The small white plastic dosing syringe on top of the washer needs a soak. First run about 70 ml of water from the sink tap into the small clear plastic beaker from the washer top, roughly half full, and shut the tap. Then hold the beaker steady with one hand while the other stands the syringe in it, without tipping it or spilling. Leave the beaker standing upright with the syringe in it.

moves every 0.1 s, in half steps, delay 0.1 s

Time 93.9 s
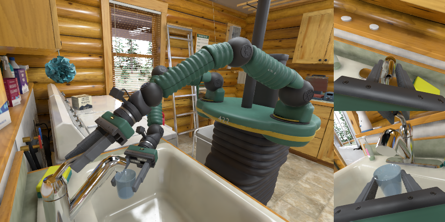C516 R469590357470528409405500531060e493512471 L445558337436553444434500575036e557488394

hold
hold
hold
L509498495500496500500
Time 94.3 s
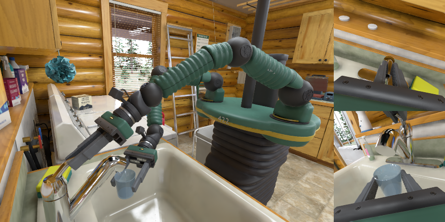C516 R469590357470527409405500531060e493512471 L444558337435553446436500577016e557488394

hold
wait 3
R506496498
hold
hold
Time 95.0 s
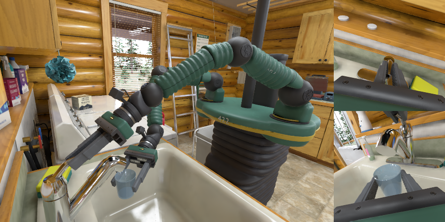C516 R469590357470527409405500531060e493512471 L444558337435553446436500577016e557488394

hold
L504494492505496491500
L498490488512496480500
R503496497 L494486487517494476500
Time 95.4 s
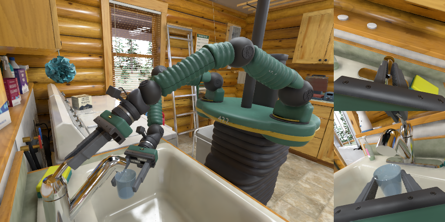C516 R469590357470528409405500531060e493512471 L443558337440561449436502577016e558490388

L495488488515494480500
L500492490507494489500
hold
hold
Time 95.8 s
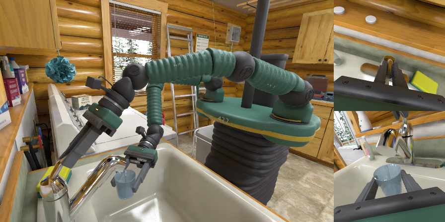C516 R470590357470527409405500531060e493512471 L442557336447571454436502577016e555500384

L506494492498496501500
hold
hold
hold
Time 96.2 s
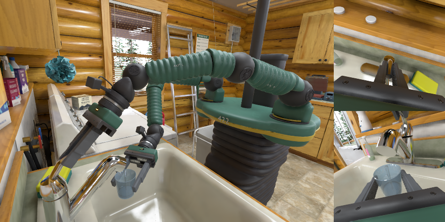C516 R469590357470527409405500531060e493512471 L442557336447571454436502577016e555500384

hold
hold
hold
hold
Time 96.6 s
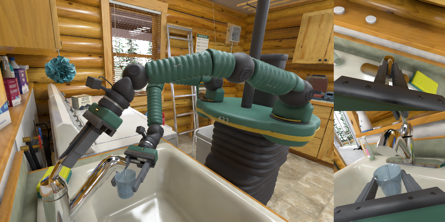C516 R469590357470527409405500531060e493512471 L442557336447571454436502577016e555500384

hold
hold
hold
hold
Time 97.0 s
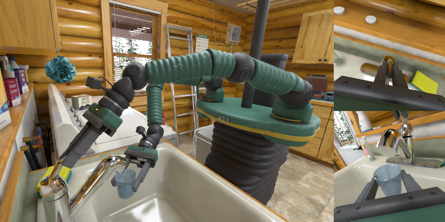C516 R469590357470527409405500531060e493512471 L442557336447571454436502577016e555500384

hold
hold
hold
hold
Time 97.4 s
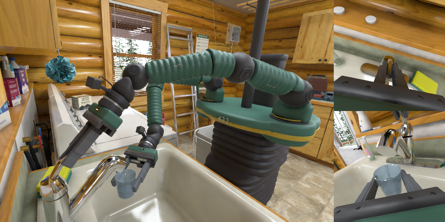C516 R469590357470527409405500531060e493512471 L442557336447571454436502577016e555500384

hold
hold
hold
hold
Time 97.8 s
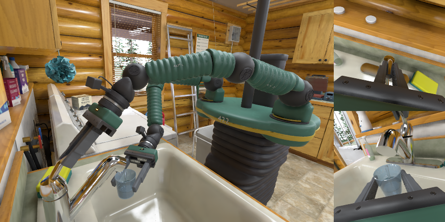C516 R469590357470527409405500531060e493512471 L442557336447571454436502577016e555500384

hold
hold
hold
hold
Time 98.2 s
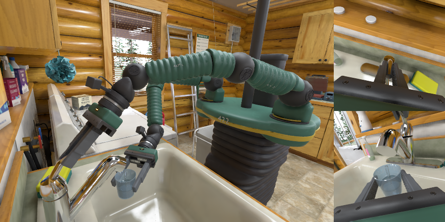C516 R469590357470527409405500531060e493512471 L442557336447571454436502577016e555500384

hold
hold
hold
L508496494497496505500
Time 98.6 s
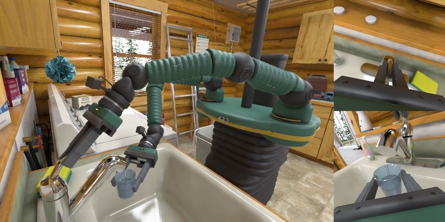C516 R469590357470527409405500531060e493512471 L442557336447571454436502577016e555500384

L509496495492494509500
L512498498487494519500
L514502501483496524500
L519508505484496521500
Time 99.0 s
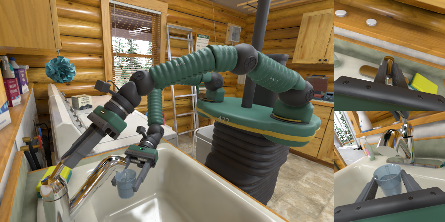C516 R470590357470527409405500531060e493512471 L443557337438560449436500577016e557490388

L522510505487496513500
L522512505
L523512502
L523512502
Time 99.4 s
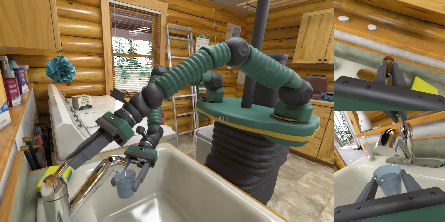C516 R469590357470528409405500531060e493512471 L444558337434551445436499577016e556487398

hold
hold
L520512502502496496516
hold
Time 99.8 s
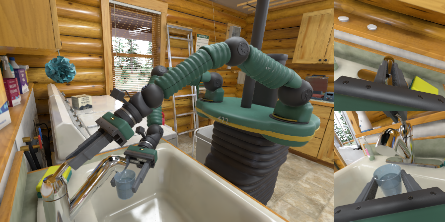C516 R469590357470528409405500531060e493512471 L445559337435552445436500576020e556487397

hold
hold
R504496505 L507496502500498500510
R515496521 L516480513
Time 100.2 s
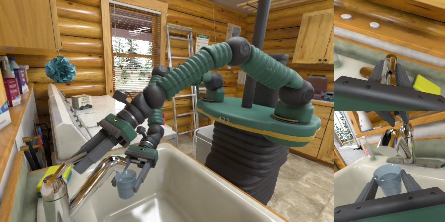C516 R470590357470528409405500531060e493512471 L446560338436553444434500575042e556487398

R530490540e496488529 L530460524500500500513e520458509
R548480551500496500500 L549442535
R558468548500490500500 L561434540
R556458527498484501500 L565442537e550432516
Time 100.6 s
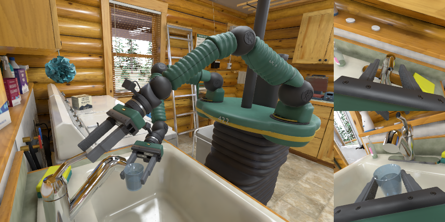C516 R478587366473528408404500528060e492507478 L454550344436553444435500576055e564474402

R547456503498482501500 L560458526e545446502
R528470493500486500500 L537478511e527470496
hold
L503500497
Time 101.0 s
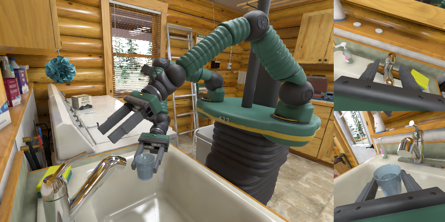C516 R484581367481528406402500520060e493502482 L462544348436553444435500576055e570466403

hold
hold
hold
L506496501
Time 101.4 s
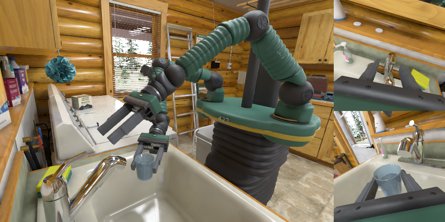C516 R483581367481528406402500519060e493502482 L462545348436553444434500575055e570466403

L504496502
L504496502
hold
hold
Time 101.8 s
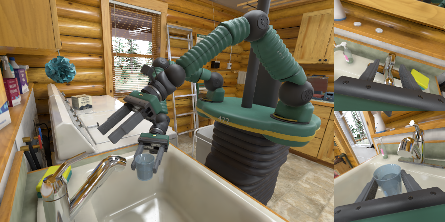C516 R483581367481528406402500519060e493502482 L462544348436553444434500575055e570466403

hold
Le500502482
Le503502472
hold
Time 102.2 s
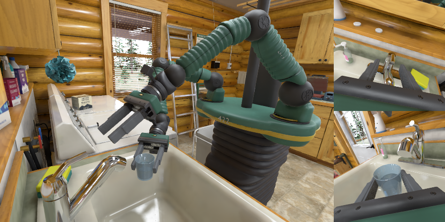C516 R483581367481527406402500519060e493502482 L462544348436553444434500575055e571466400

hold
hold
hold
B500500497
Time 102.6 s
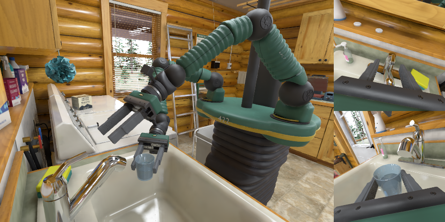C516 R483581367481528406402500519060e493502482 L462544348436553444434500576055e571466400

B498500491
B497500482
B495500473
B494500465
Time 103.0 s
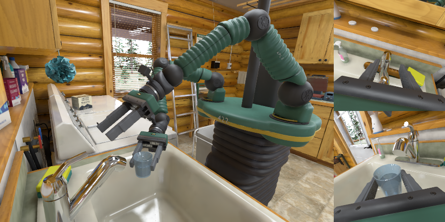C516 R480581374476528407403500525060e495502488 L457544356433553448439500579055e569466402

B493500458
B492500450
B490500443
B489501438
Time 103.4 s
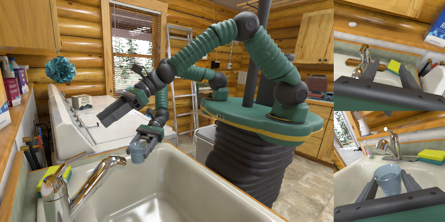C516 R470581400461528412409500541060e504502507 L445545387425553460453500588055e564466411

B489501433
B488501428
B487500424
B487500422
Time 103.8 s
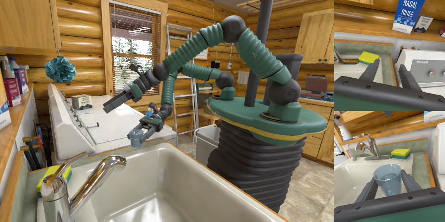C516 R466581431444528422418500558060e521502532 L438545422419553475471500596055e559466425

B487501420
B486501419
B486501420
B487501421
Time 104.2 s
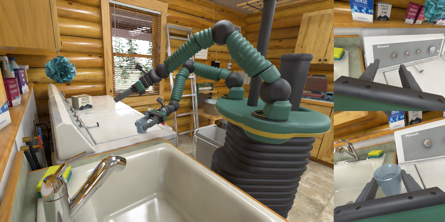C516 R468581470427527438435500576060e547502554 L440544469415553496495500600055e557466441

B487501423
B487500426
B488500430
B489500435
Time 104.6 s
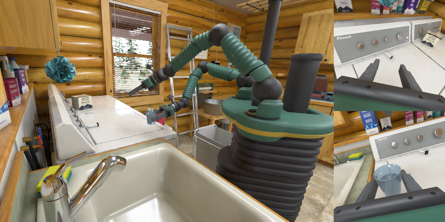C516 R479581505414527456454500589060e575502568 L451544510417553515518500598055e559466456

B490500440
B491501446
B492501453
B494500461
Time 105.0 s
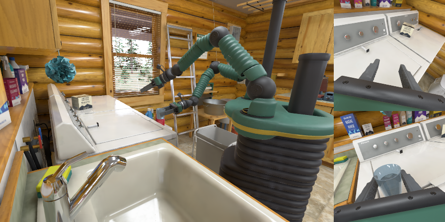C516 R492581528408527471470500595060e597502575 L465544538421553529535500594055e563466467

B495500469
B496500477
B497500485
hold
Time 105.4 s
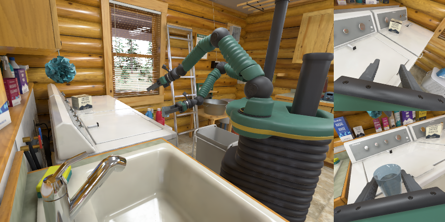C516 R499581538406527478477500597060e607502576 L473544549423553535542500591055e565466471

hold
hold
hold
hold
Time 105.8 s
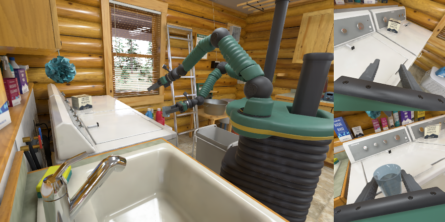C516 R499581538406528478477500597060e607502576 L473544549423553535542500591055e565466471

hold
B500500499
B506498492
B516493478
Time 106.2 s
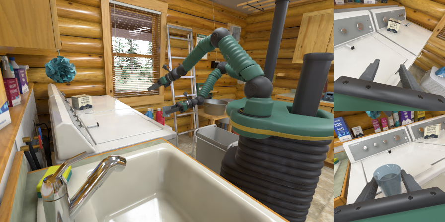C516 R499581539406527479478500598060e608502577 L474544551423553536543500590055e564466473

B528487461
B537482448
B543479439
B546477436
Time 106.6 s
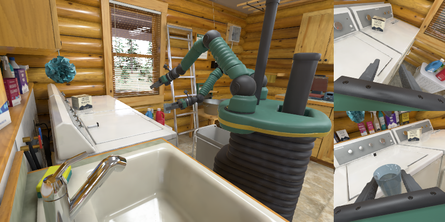C516 R502581573404528494493500600060e617503594 L478545588430553547556500583055e558466498

B544478437
B539481444
B531486456
B520491471
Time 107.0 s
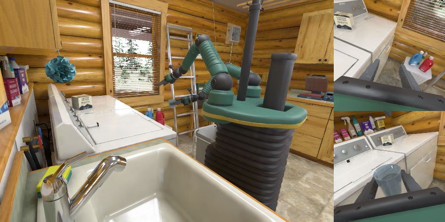C516 R514581611404527509510501600060e629502612 L494545631438553558569501572055e555466526

B509497487
B510502491
B523506482
B537508472
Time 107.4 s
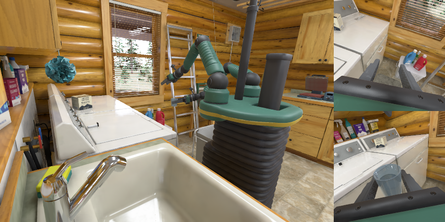C516 R516580619405527514515499599060e630502616 L497542639441552562572500569055e552466534

B542508468
B538507471
B525504481
hold
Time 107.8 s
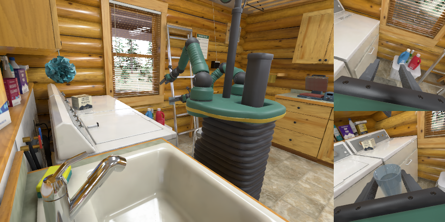C516 R512583641407528522523501597060e628503625 L494547663447554565578500563055e543466550

hold
hold
hold
hold
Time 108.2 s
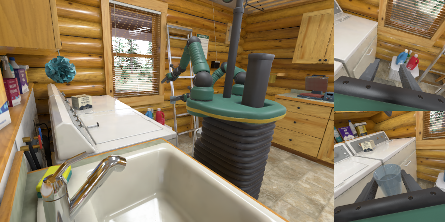C516 R515580638406527522523500597060e628502625 L497543660447553566578500563055e544466550

hold
hold
hold
hold
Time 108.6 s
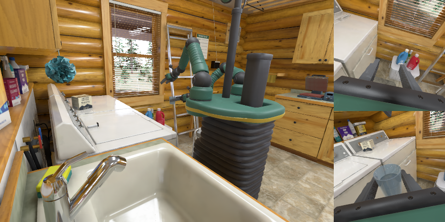C516 R514581639406528522523500597060e628502625 L496544661447553566578500563055e543466550

hold
R486496483500496500500 L480504475499492498500
R471492462500490500500 L459512451499484496500
R458488439500486500500 L436516423498474494500
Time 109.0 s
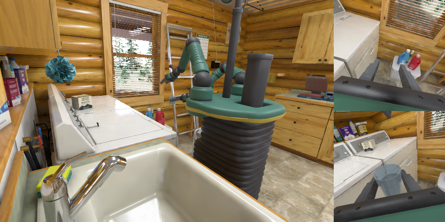C516 R511581635406527519520500598060e626502625 L492546656444554563574500567055e543465549

R449486425500484500500 L423520403498468494500
R443484418500482500500 L417524393496464493500
R441484416500480500500 L413526391496464493500
R443484418500480500500 L414528392496464493500
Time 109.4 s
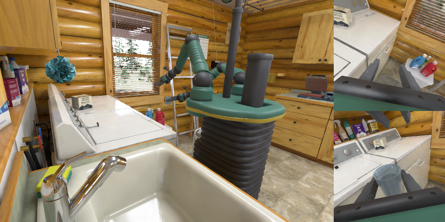C516 R500578619404527507507500600060e618502623 L476551636434558547556498583055e540462545

R445486418502480499500 L415526391496462493500
R445484418500480500500 L418524391496462493500
R445486418500480500500 L418526391496464493500
R448488421500482500500e460516489 L418526391498464491500
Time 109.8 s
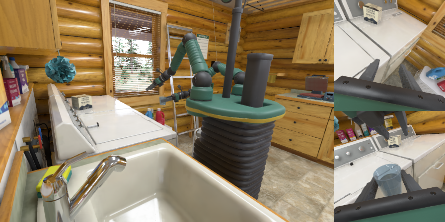C516 R488576603404528493493500600060e608502620 L458557613427563527532497595055e535461543

R451490421500484500500 L419526393497464490500
R455492423500486500500 L419524393498464488500
R458496423500488500500 L422524393498466488500
R459500425500490500500 L424526392500466487500
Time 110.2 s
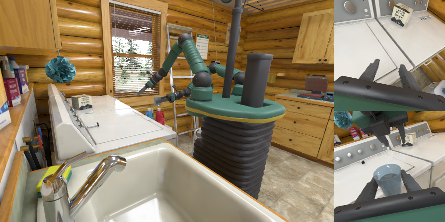C516 R478575587405528483482500598060e599504616 L441563591428569507507496600055e527463541

R463502427500490500500 L425526393501466486500e438514481
R466504430 L425526393503466485500e433516475
R468506433501496502500 L426524395503468485500e432520471
R472510432 L428526394504468483500e430526465
